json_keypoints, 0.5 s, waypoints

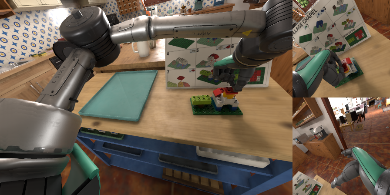R 466 -318 425, 73 43 -54, 50 -86 -1, 96, tips 15 -12 123, 21 106 124, 4 106 125, -13 107 122, -28 104 102. L 580 40 98, 2 -4 -100, -89 -46 1, 0, tips 18 -39 106, 19 -57 108, 7 -45 72, -10 -41 65, -21 -39 59. Base. Head 38 25. Camera 212 56 346, 54 56 -63, 58 -79 -19
{"right": {"points": [379.2, -369.3, 489.3, 437.1, -267.8, 425.1, 495.3, -368.1, 423.9], "thumb": [14.9, -12.0, 123.1], "index": [21.1, 105.6, 124.2], "middle": [3.9, 106.3, 125.3], "ring": [-12.5, 106.7, 121.6], "little": [-28.1, 104.4, 102.2]}, "left": {"points": [577.6, 45.5, 218.3, 570.9, 35.5, 98.5, 588.6, 44.8, 98.4], "thumb": [17.8, -38.6, 105.9], "index": [18.6, -56.7, 107.7], "middle": [6.6, -44.6, 72.2], "ring": [-9.7, -40.8, 64.7], "little": [-21.0, -38.8, 58.6]}, "base": [0.0, 0.0, 0.000], "head": [0.662, 0.437]}

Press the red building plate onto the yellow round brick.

{"right": {"points": [379.5, -369.4, 489.0, 437.3, -267.9, 424.8, 495.5, -368.2, 423.5]}, "left": {"points": [576.8, 49.4, 228.9, 571.0, 37.7, 109.2, 588.9, 47.0, 109.1], "thumb": [17.8, -34.7, 106.4], "index": [18.4, -59.0, 107.8], "middle": [6.0, -43.5, 74.0], "ring": [-9.8, -39.9, 66.0], "little": [-20.7, -38.9, 59.1]}, "base": [-0.1, 0.0, 0.000]}
